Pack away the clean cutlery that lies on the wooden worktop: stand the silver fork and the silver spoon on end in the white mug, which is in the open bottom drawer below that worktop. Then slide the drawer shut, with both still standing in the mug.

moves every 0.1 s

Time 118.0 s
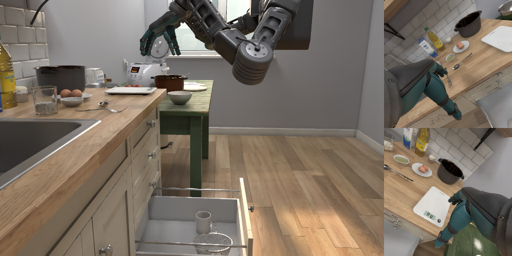C514 R466514657500600500400500508096t515488623i521606624m504606625r487607622e530499730 L476512556500600500600500491096t515512623i521394624m504394625r488393622e544517495

hold
B500495495
B500483483
B500467468
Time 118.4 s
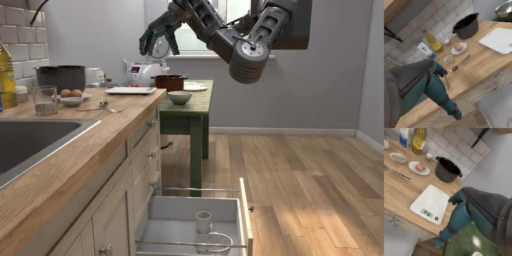C514 R468515664500600500401500512096t515488623i521606624m504606625r487607622e533499734 L474511563500600500599500488096t515512623i521394624m504394625r487393622e542517499

B501454456
B503447449
B505447450
B506455456
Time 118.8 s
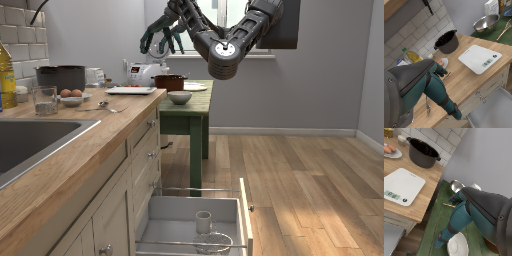C514 R477514706500600500403499526096t515488623i521606624m504606625r487607622e552499763 L469512605500600500596500473096t515512623i521394624m504394625r488393622e527517528

B506468468
B503484484
hold
hold
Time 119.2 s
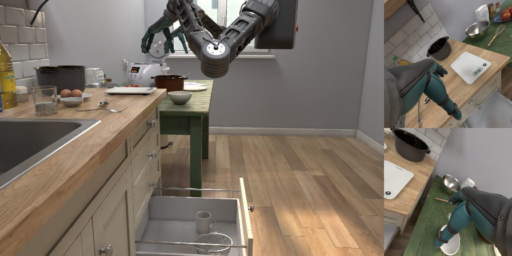C514 R481515717500600500405500530096t515488623i521606624m504606625r487607622e560499774 L468512617500600500595500469096t515512623i521394624m504394625r488393622e521516542

hold
hold
hold
hold
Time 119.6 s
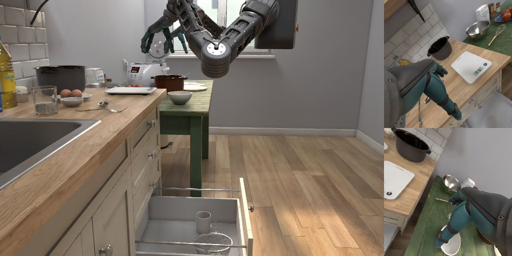C514 R481514716500600500405500530096t515488623i521606624m504606625r487607622e560499774 L468512616500600500595500469096t515512623i521394624m504394625r488393622e521517541

hold
hold
hold
Lm500503500
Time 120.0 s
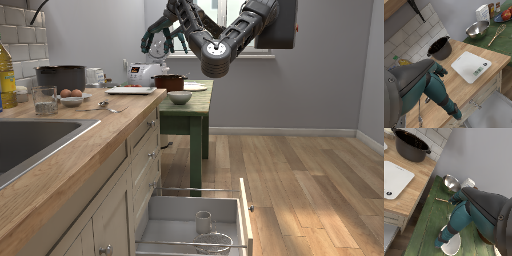C514 R481514716500600500405500530096t515488623i521606624m504606625r487607622e560499774 L468512616500600500595500469096t515512623i521394624m504394625r488393622e521517541

Li498500500m500520498r500513502
Li496500500m500547483r500546492
Li495500500m502554459r502560468
Lm502536455r503547450
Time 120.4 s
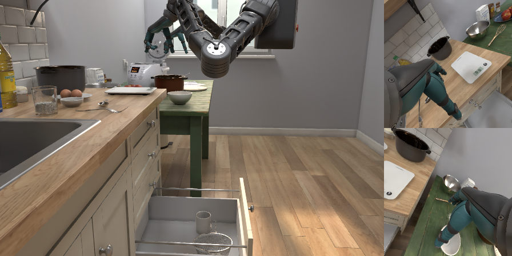C514 R481514716500600500405500530096t515488623i521606624m504606625r487607622e560499774 L468512616500600500595500469075t515512623i516395624m505450595r488451600e521517541

Li498500500m502513470r503519460
hold
Lm500501496r500501493
Lt500498501i500502501r500499494
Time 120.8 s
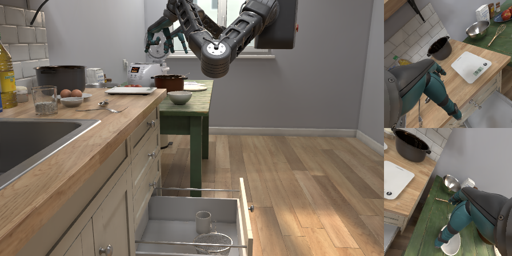C514 R481514716500600500405500530096t515488623i521606624m504606625r487607622e560499774 L468512616500600500595500469072t515512623i515395624m506456575r490461569e521517541

L488507493497498498500t500488501i500511501r500499496e499489490
L472517482494495496500i500512501e497482488
L462522474492493494500t500488501i500512498e495487495
L460523475493492494500i500512488
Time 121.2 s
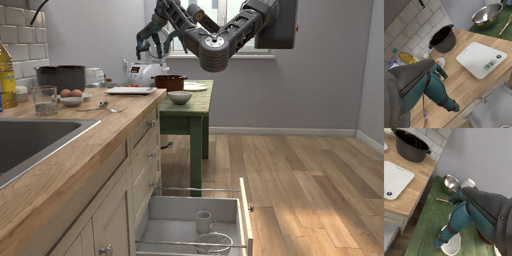C514 R480514716500600500405500530096t515488623i521606624m504606625r487607622e560499774 L456519608508599491597491477049t515498625i515411624m506457574r490460566e520512539

L460523477494492496500t500496497i501513483
L459524479496491498500t500494492i501510486
L458524482499490501500t500489484i501510494
L457523485501488504500t500490485i500503499
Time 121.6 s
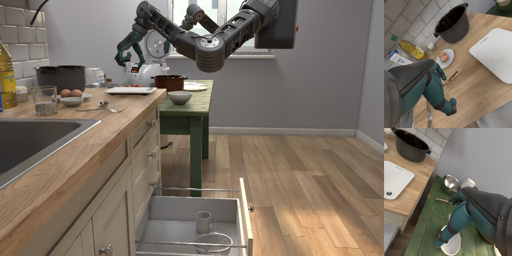C514 R480514716500600500405500530096t515488623i521606624m504606625r487607622e560499774 L438529599511599489599488491031t516487613i517427608m506457574r490460566e517512542

L457524487503487506500t500490490i500504500
L456525489505488508500t499499500i500502499e497515516
L457527491506488508500t500495500i501510497m500500498r500500498
L460528493506489507500t501497498i500501500m500500501r499500500
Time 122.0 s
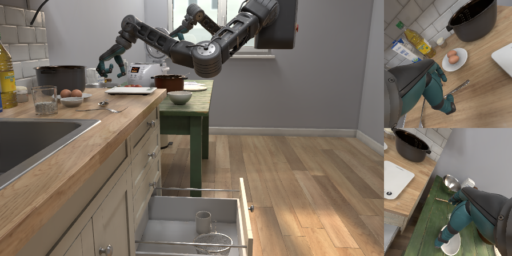C514 R481514716500600500405500530096t515488623i521606624m504606625r487607622e560499774 L419540595504600498599496509021t515481609i517433606m506457573r490460565e515517549

L472520495504493506500t501500497m500500501
L488508498t501498498r500500501
Lt500494498i501506498m500500498r501500499
L500500501t500501500i500499500m500500499r501500500
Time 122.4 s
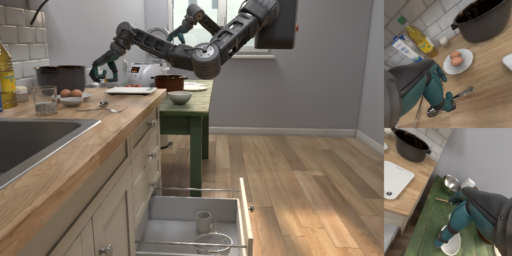C514 R481514716500600500405500530096t515488623i521606624m504606625r487607622e560499774 L414544594500600500599500513017t516476605i517433606m506457573r490460566e514519552

Lt500500501m500500501
L501511501500499500500m500500501
L502526501500498500500
L502533501500498500500
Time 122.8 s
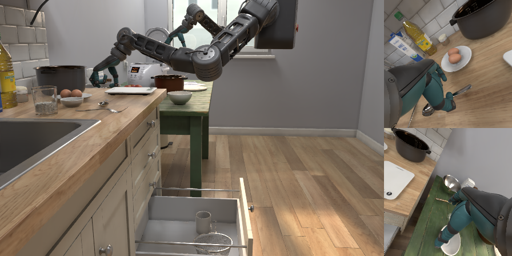C514 R481514716500600500405500530096t515488623i521606624m504606625r487607622e560499774 L414551595500600500599500515020t516477607i517429607m506457574r491460566e515521552

L502532501
L501528501
L500525500
L500518500
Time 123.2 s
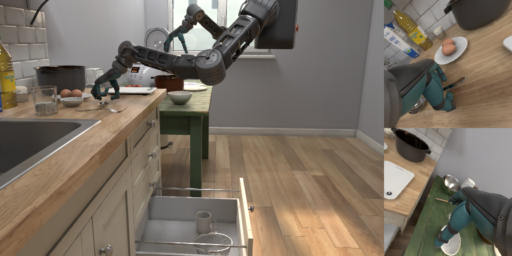C514 R481514716500600500405500530096t515488623i521606624m504606625r487607622e560499774 L415563595500600500599500515020t516477607i517429607m506457574r491460566e518524553

L500509500
L500504500
L500503500
hold
Lt501500500
hold
Li500499501
hold
hold
Li499499502
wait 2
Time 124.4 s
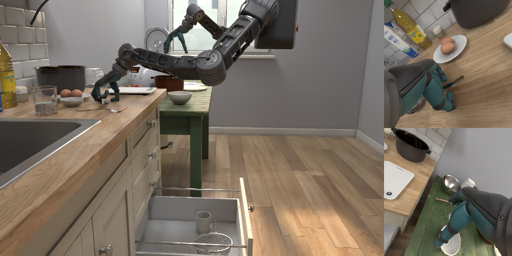C514 R480514716500600500405500530096t515488623i521606624m504606625r487607622e560499774 L414564595499600500599501515019t517478606i517430607m506457574r491460566e518525553

Li499498502
Lt500497500i500501501
Lt500495500i500504501
Li500505500
Lt500497500
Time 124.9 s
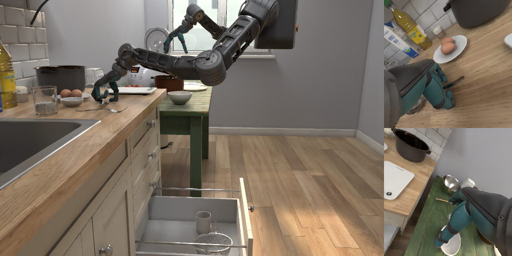C514 R480514716500600500405500530096t515488623i521606624m504606625r487607622e560499774 L414564595499600500599501516013t517473606i517434607m506457574r491460566e518525553

Lt500498500i500505500
Lt500498500
L501502501t500497500i500504500
Lt500497500i500504500
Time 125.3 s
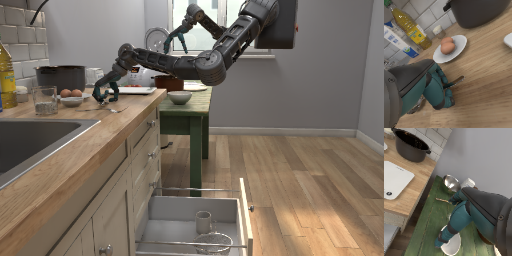C514 R480514716500600500405500530096t515488623i521606624m504606625r487607622e560499774 L414564595500600500599500516008t517470606i518438607m506457574r491460566e518525554

Lt500497501i500504501
Lt500497501i500504501
Lt501497500i501504500
Lt501496500i501505500
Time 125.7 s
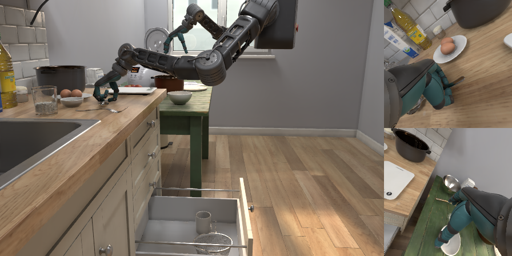C514 R480514716500600500405500530096t515488623i521606624m504606625r487607622e560499774 L414564595500600500599500516002t517467606i519442607m506457574r491460566e518525554

L502502500i500505500
Lt500501500i499500500
Lt500497498i500503498m500500499r499500498
Lt501493496i501506496m500500497r500500497
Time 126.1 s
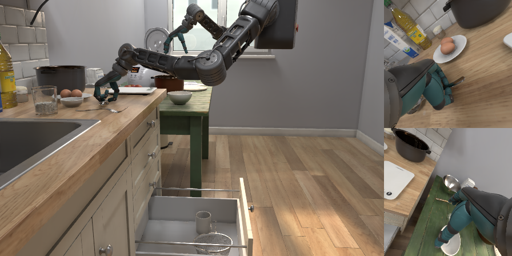C514 R480514716500600500405500530096t515488623i521606624m504606625r487607622e560499774 L415564595500600500599500516000t517466606i519444607m506457573r490460565e518525553

Lt501492496i501507496m500500497r500500497
Lt501492496i502508496m500500497r500500497
Lm500500497r500500497
Lm500500497r500500497
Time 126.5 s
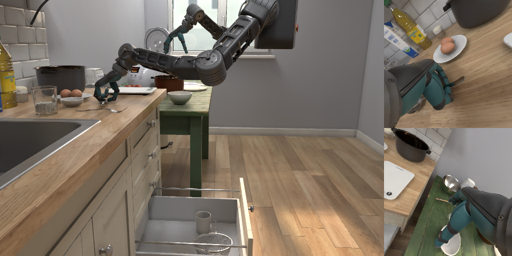C514 R480514716500600500405500530096t515488623i521606624m504606625r487607622e560499774 L415564595500600500599500516000t518464605i520445607m506457569r490460561e518525553

Li500507497m500500497r500500497
Lt500497500i499504499m500500497r500499497
Lt500498500i499503500m500499498r500499499
hold
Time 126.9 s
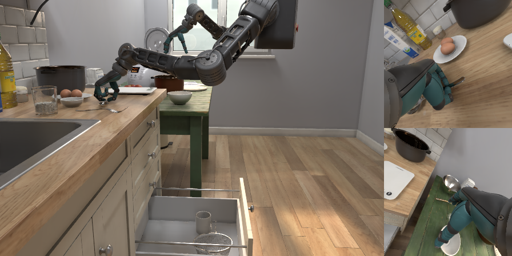C514 R480514716500600500405500530096t515488623i521606624m504606625r487607622e560499774 L415563595500600500599500516000t517464605i519445607m506456566r490459558e518525553

R507490498499498501500 L501497500m500500502r500500502
R517477495498495502500 L501488501
R523469494498493502500 L502478502t501496499i501504499m500500502r500500502
R523467494498493502500 L502471502i501504498
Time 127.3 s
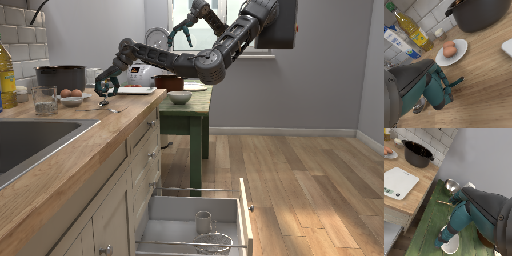C514 R488505714497600498403497523096t515488623i521606624m504606625r487607622e561497776 L415557596500600500599500516000t517464606i519445608m506456568r490459560e518524553

R522467493498493502500 L505467503m500500501
R522467493498493502500 L510464505501501499500
R516477496 L518467506502503498500
R507491498 L526471507504506496500
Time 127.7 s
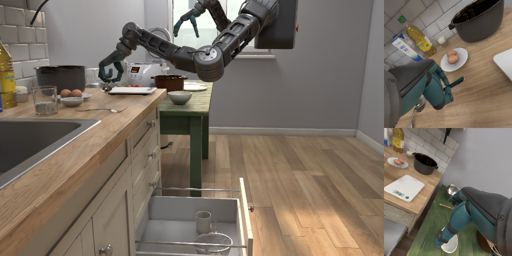C514 R495493712494600495401495515096t515488623i521606624m504606625r487607622e562493778 L421543598501600502599498513000t517464606i519445608m506457568r490459561e517521551

L535479508505509494500
R500500499500499500500 L543485509507511493500
L549490509508512492500
R500500501 L552491509509513492500
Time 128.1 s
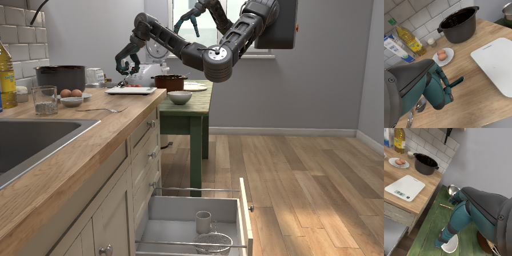C514 R496493712495600495401495515096t515488623i521606624m504606625r487607622e562493778 L441536602512599512599488496000t517464606i519446608m506457568r490459561e524520543

L552492509510513492500
L552493510509514491500
L552494510509514491500
L551495510510513492500
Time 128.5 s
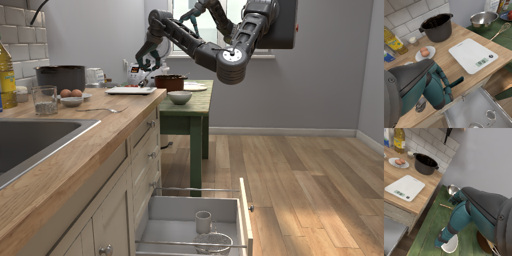C514 R495493712495600495401495515096t515488623i521606624m504606625r487607622e563493778 L464533606526594521594479474000t517464606i519446608m506457568r490459561e534521536

L547503511510511492500
L541512512510510492500
L533523514510507493500
L527533515510504494500
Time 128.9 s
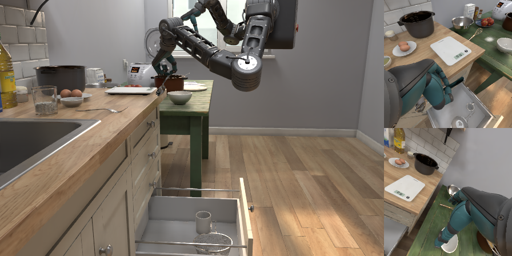C514 R495493712495600495401495515096t515488623i521606624m504606625r487607622e563493778 L480539612539587530588475459000t517464606i519446608m506457568r490459561e547527536

L522542515510502494500
L518548516511501494500
L516551516511500495500
L516552516510500495500
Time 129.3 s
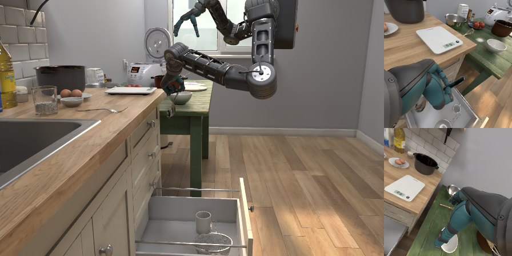C514 R495493712495600495401495515096t515488623i521606624m504606625r487607622e563493778 L489560620546578543585475454000t517464606i519446608m506457568r490459561e561535541

L516552516510499495500
L515551517510499495500
L516551517510500495500
L516550516510500496500
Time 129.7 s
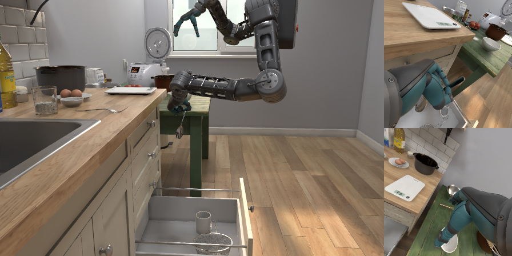C514 R495493712495600495401495515096t515488623i521606624m504606625r487607622e562493778 L496581627552566555583476450000t517464606i519446608m506457568r490459561e571540548

L511536511507499497500
L505515505
hold
L499499499
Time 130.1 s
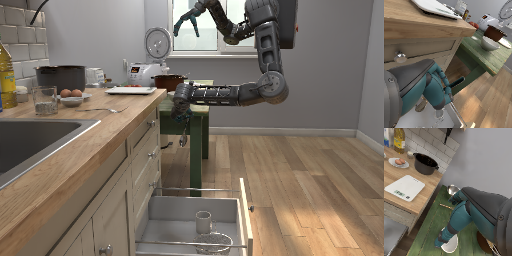C514 R495493712495600495401495515096t515488623i521606624m504606625r487607622e562493778 L498588630552563558583476450000t517464606i519446608m506457568r490459561e574542552

hold
R500500500
L500500500
R500503500 L500503500
R500507500e500505501 L500507500e500508501
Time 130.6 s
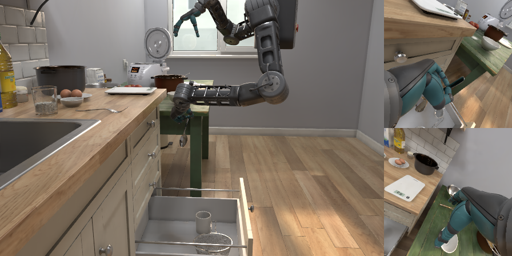C514 R495494712495600495401495515096t515488623i521606624m504606625r487607622e563493778 L498588630552563558583476450000t517464606i519446608m506457568r490459561e574542552

R500512500e500510501 L500511500e500514501
R500515500e499515500 L500515500e500517500
R500518500e500519500 L500519499e500518500
R500523500e501522500 L500523499e500520500
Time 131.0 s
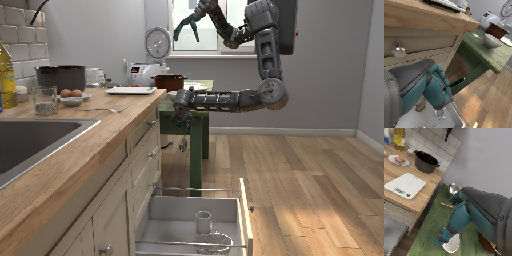C514 R495500712495600495401495515096t515488623i521606624m504606625r487607622e563500778 L498595630552563558583476450000t517464606i519446608m506457568r490459561e574549552

R500527500e502523501 L500526500e500521501
R500524500e501522500 L500523501e500521501
R500520500e500520500 L500520501e500521500
R500521500e500521500 L500520500e500521500
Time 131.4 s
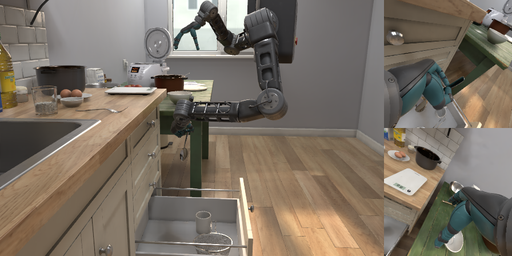C514 R495511712495600495401495515096t515488623i521606624m504606625r487607622e563509778 L498605630552563558583476450000t517464606i519446608m506457568r490459561e574558552

R500522500e500521500 L500522499e500521500
R500522500e500521500 L500522499e500521500
R500520500e499520500 L500520500e500521500
R500520500e499521500 L500520500e500521500
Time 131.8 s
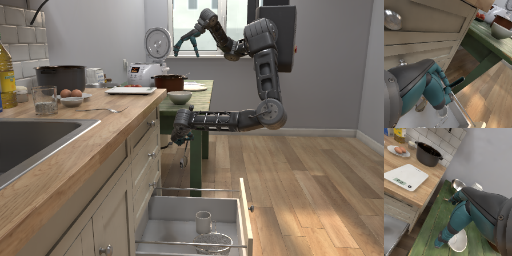C514 R495520712495600495401495515096t515488623i521606624m504606625r487607622e563518778 L498614630552563558583476450000t517464606i519446608m506457568r490459561e574568552

R500520500e499521499 L500520500e500521500
R500521500e500521500 L500521500e499521500
R500521500e500521500 L500520500e499521500
R500521500e500521500 L500521500e500521500
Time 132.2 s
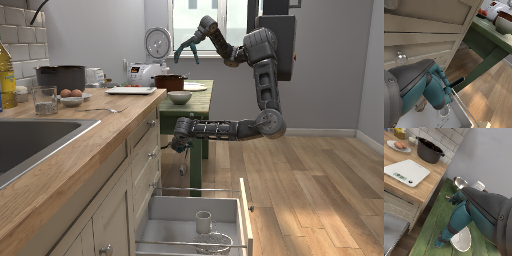C514 R495529712495600495401495515096t515488623i521606624m504606625r487607622e563527778 L498623630552563558583476450000t517464606i519446608m506457568r490459561e574577552

R500520500e499521500 L500520500e500521500
R500521500e500521500 L500521500e500521500
R500520500e499520500 L500520500e500521500
R500521500e500521500 L500521500e500521500
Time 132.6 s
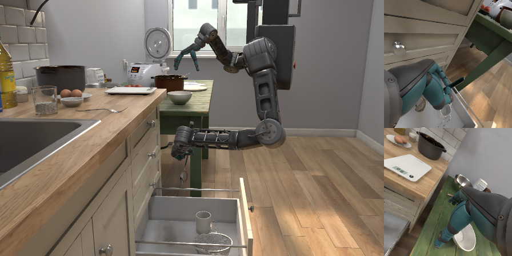C514 R495538712495600495401495515096t515488623i521606624m504606625r487607622e563537778 L498632630552563558583476450000t517464606i519446608m506457568r490459561e574586552

R500521500e500521500 L500521500e500521500
R500521500e500521500 L500521500e499521500
R500522500e500521500 L500522500e499521500
R500521500e500521500 L500521500e500521500
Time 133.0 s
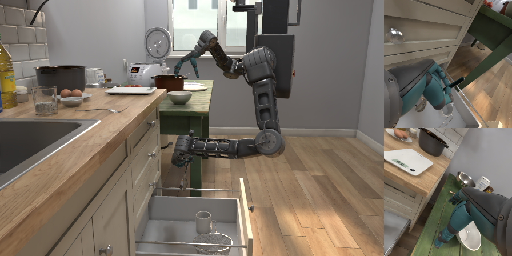C514 R495547712495600495401495515096t515488623i521606624m504606625r487607622e563546778 L498642630552563558583476450000t517464606i519446608m506457568r490459561e574595552

R500520500e499521500 L500520500e500521500
R500520500e499521500 L500520500e500521500
R500522500e500521500 L500522500e499521500
R500521500e500521500 L500521500e500521500
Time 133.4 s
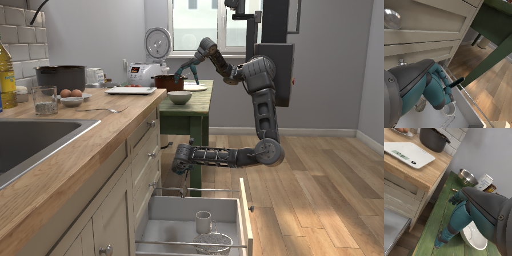C514 R495556712495600495401495515096t515488623i521606624m504606625r487607622e563555778 L498651630552563558583476450000t517464606i519446608m506457568r490459561e574604552

R500519500e499520500 L500519500e500521499
R500516500e497519499 L500515500e500521498
R500512500e497514499 L499511500e500516499
R500507500e499508499 L499507499e500509500
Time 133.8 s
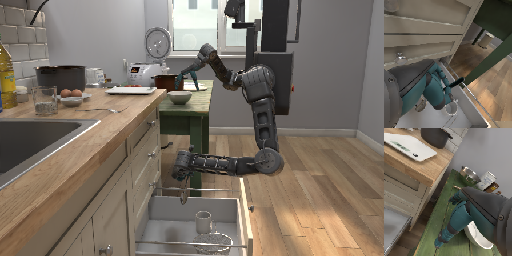C514 R495564712495600495401496515096t515488623i521606624m504606625r487607622e563563778 L498658630552563558583476450000t517464607i519446608m506457568r490459561e574613552

Le500502500
L500502500
hold
hold
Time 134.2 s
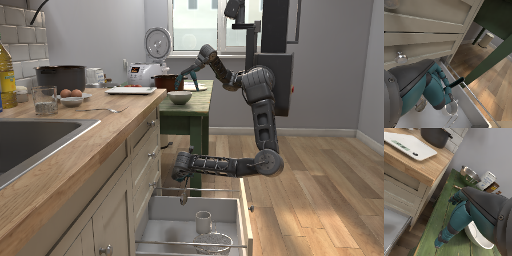C514 R495564712495600495401495515096t515488623i521606624m504606625r487607622e563563778 L498658629552563558583476450000t517464607i519446608m506457568r490459561e574613552

hold
L513509516505501501500
L527518532510502502500
L534524539512502502500
